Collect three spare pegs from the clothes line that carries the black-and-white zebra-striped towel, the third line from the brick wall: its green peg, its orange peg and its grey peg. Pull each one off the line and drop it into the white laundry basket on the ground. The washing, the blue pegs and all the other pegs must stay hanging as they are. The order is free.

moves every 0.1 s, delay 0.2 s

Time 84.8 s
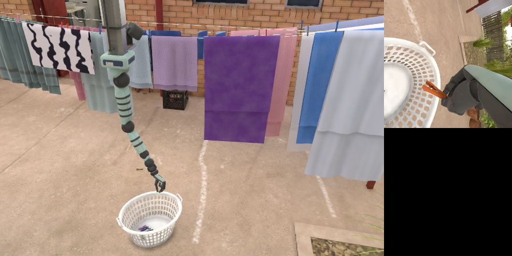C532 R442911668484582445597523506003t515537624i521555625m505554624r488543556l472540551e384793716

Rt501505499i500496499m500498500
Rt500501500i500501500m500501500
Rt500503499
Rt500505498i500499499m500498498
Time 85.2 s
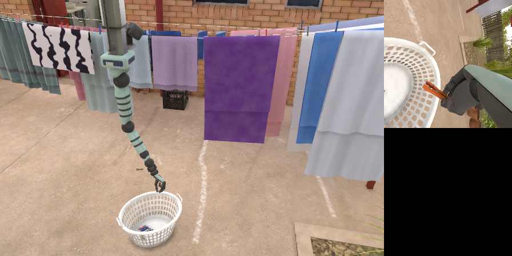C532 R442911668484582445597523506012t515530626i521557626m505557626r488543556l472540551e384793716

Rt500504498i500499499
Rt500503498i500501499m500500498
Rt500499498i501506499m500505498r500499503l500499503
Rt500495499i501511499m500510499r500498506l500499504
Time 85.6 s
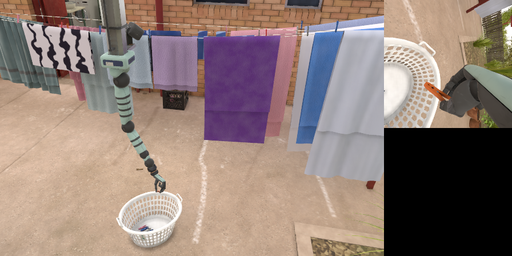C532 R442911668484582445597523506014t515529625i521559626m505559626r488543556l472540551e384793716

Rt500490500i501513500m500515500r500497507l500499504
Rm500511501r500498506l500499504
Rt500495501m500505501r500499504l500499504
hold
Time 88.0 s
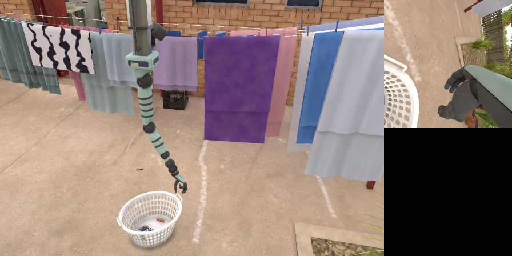C532 R490911666484582445597523506039t515520625i523574625m505574625r489540566l473537559e435793714

B512431500
B512430500
B512430500
B512430500
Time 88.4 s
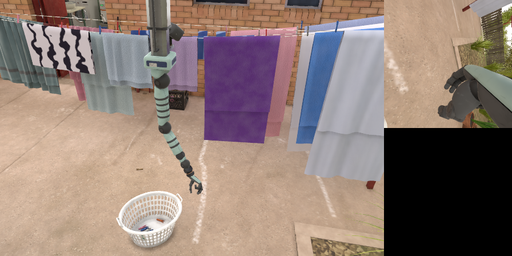C532 R520911665484582445597523506039t515520625i523574625m505574625r489540566l473537559e466793713

B512431500
B512433500
B512435500
B511437500
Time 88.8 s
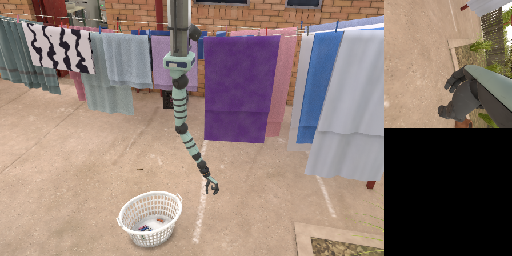C532 R552911664484582445597523506039t515520625i523574625m505574625r489540566l473537559e497793713

B510441500
B509445500
B509449500
B508454500
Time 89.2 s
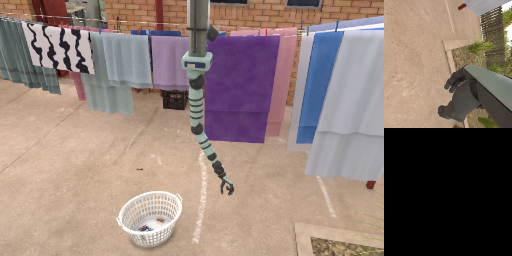C532 R580911663484582445597523506039t515520625i523574625m505574625r489540566l473537559e525793712

B507459500
B506465500
B505471500
B504477500
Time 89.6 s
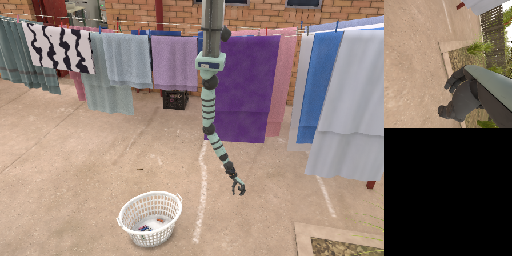C532 R600911663484582445597523506039t515520625i523574625m505574625r489540566l473537559e543793711

B503483500
B502489500
hold
hold
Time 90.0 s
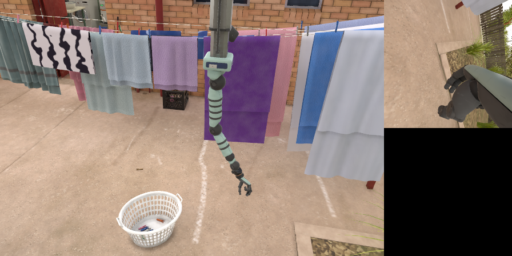C532 R609911662484582445597523506039t515520625i523574625m505574625r489540566l473537559e552793711

hold
hold
hold
hold
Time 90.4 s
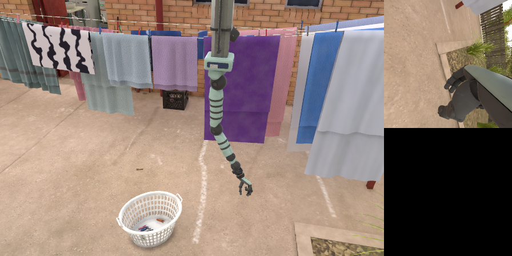C532 R609911662484582445597523506039t515520625i523574625m505574625r489540566l473537559e552793711

hold
R502497502500499499500
R505492504499499498500
R508487507498498498500
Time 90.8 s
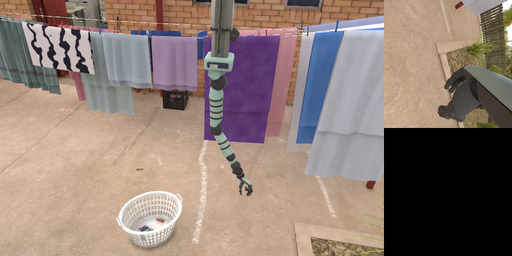C532 R610910663485582445597522506039t515520625i523574625m505574625r489540566l473537559e551793711

R511481510498496497500
R516472513497495495500
R518465516497494494500
R521459519496493493500
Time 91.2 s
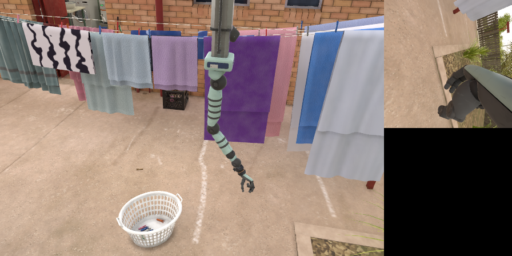C532 R615902667492581441598517511039t515520625i523574625m505574625r489540566l473537559e543793715

R521456519496493492500
R520455519497493493500
R520455518497493493500
R521455519497493493500
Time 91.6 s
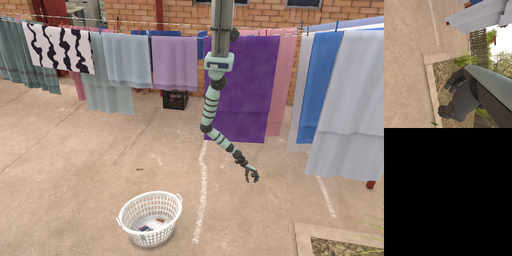C532 R625882675507578438598508520039t515520625i523574625m505574625r489540566l473537559e530791715

R520455520497494493500
R520456520497494493500
R521456520497493493500
R521456520497493493500
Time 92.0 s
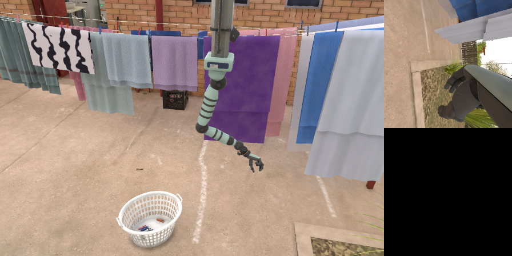C532 R634862684522574436595498530039t515520625i523574625m505574625r489540566l473537559e523789710

R520456521498494493500
R520456521498494493500
R520456521498494493500
R519456521498494493500
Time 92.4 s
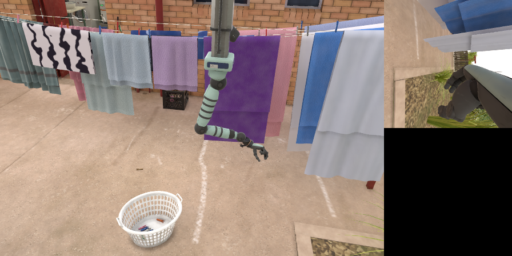C532 R644842693536568436591489540039t515520625i523574625m505574625r489540566l473537559e523789706

R519455522497494493500
R519456522497494493500
R519456522498494492500
R518456521498494492500
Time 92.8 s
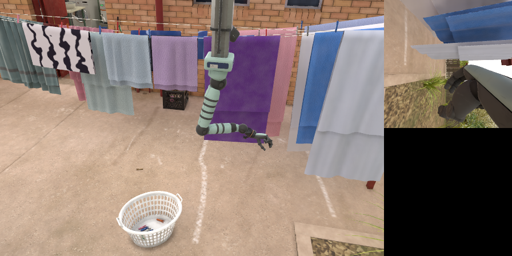C532 R652822703548562438586482548039t515520625i523574625m505574625r489540566l473537559e527790703

R518455522498494493500
R517455522498495493500
R516455522498495492500
R516455522497495492500
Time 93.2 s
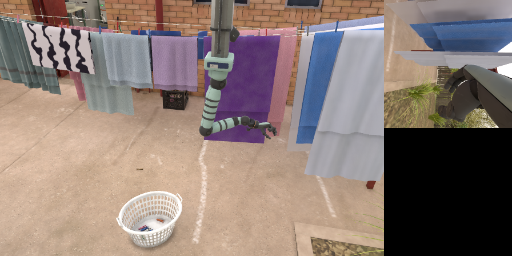C532 R660802713560554441579474556039t515520625i523574625m505574625r489540566l473537559e533791704

R516455522497495493500
R516454522498495493500
R515454521498496493500
R514455522497496493500
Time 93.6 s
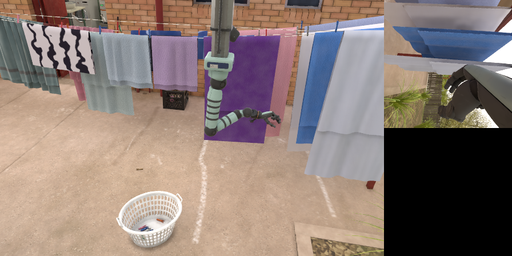C532 R668781723570544444571467563039t515520625i523574625m505574625r489540566l473537559e543793708

R515455523497496493500
R514455523497496493500
R514454523498496493500
R514455523498496494500
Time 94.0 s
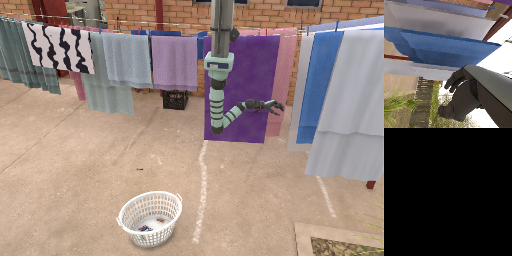C532 R674761733578534447563463568039t515520625i523574625m505574625r489540566l473537559e556793716

R514454523497496494500
R513454524497495494500
R512454524498496494500
R512454523498496494500
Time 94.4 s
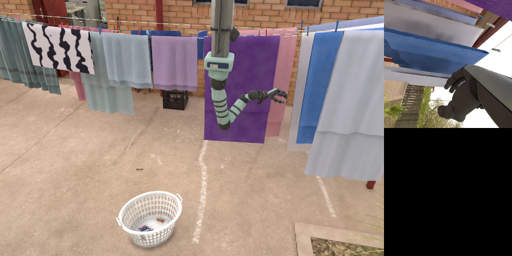C532 R680740744584525451555460574039t515520625i523574625m505574625r489540566l473537559e571790727

R512454524497496495500
R511454523497496495500
R510454523498496494500
R509454523497497494500
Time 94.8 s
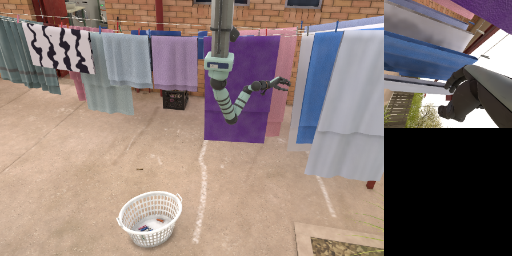C532 R686719755588516455547459578039t515520625i523574625m505574625r489540566l473537559e585782740

R509453523497497495500
R509452523498497495500
R509453522498497495500
R508453522498497495500
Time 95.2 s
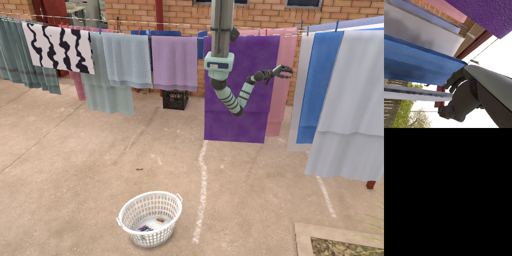C532 R690698765591507459540458582039t515520625i523574625m505574625r489540566l473537559e597770752

R508452522498497495500
R508453523498497495500
R508454524497497496500
R508454525497498496500
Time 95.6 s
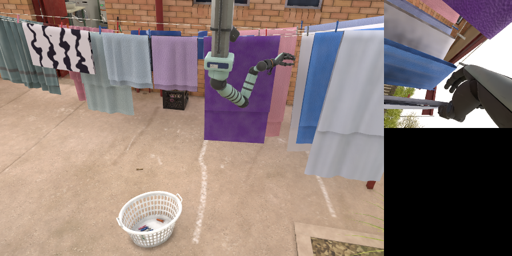C532 R693676775593499463533458584039t515520625i523574625m505574625r489540566l473537559e606756762

R508453526497498496500
R508455527497497497500
R509456528496497498500
R509458530494496499500
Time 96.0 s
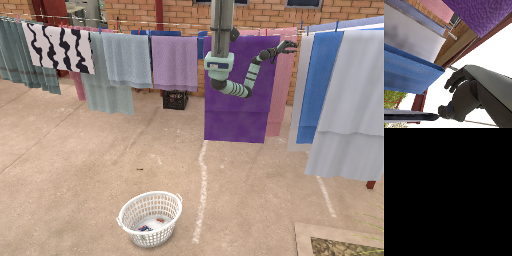C532 R697656787594492466529461587039t515520625i523574625m505574625r489540566l473537559e612739771

R510460533493496499500
R511463536490495500500
R512467538488494501500
R512474536486494502500
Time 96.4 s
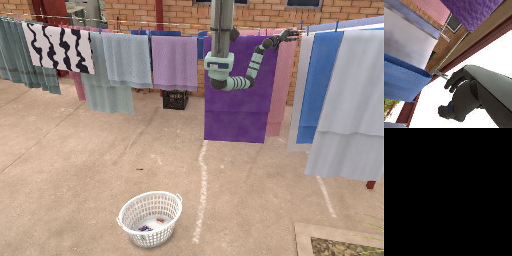C532 R702637802595488472523471593039t515520625i523574625m505574625r489540566l473537559e615720777

R511482533485494503500
R509490526487495503500
R507495519490496503500
R504499513492496502500
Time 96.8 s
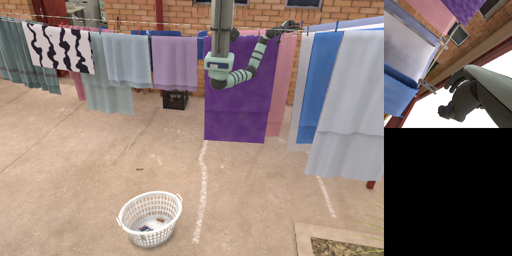C532 R706628817597487482517491598039t515520625i523574625m505574625r489540566l473537559e617703779

R502500508495497501500
hold
hold
hold
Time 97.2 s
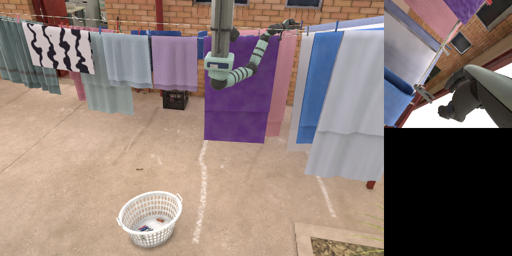C532 R707628821598487487513499599039t515520625i523574625m505574625r489540566l473537559e617699778

R504501500
R509502499502499500500
R514503498504499499500
R518504499505498498500
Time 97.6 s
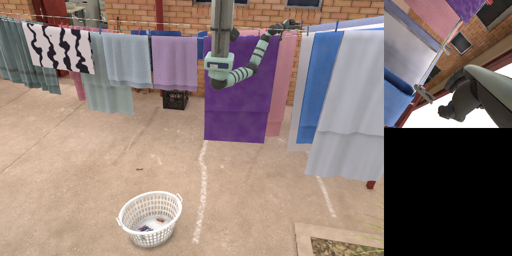C532 R709628821598488487513498599039t515520625i523574625m505574625r489540566l473537559e619700777

R519505499506498498500
R518505498505498499500
R517505499504498499500
R515503498
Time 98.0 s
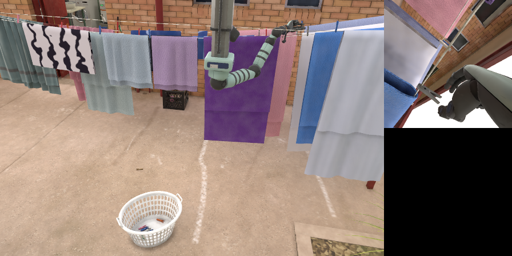C532 R717630820598487488510490599039t515520625i523574625m505574625r489540566l473537559e623702771

R512503499
R509502499
R505501499501500500500
hold
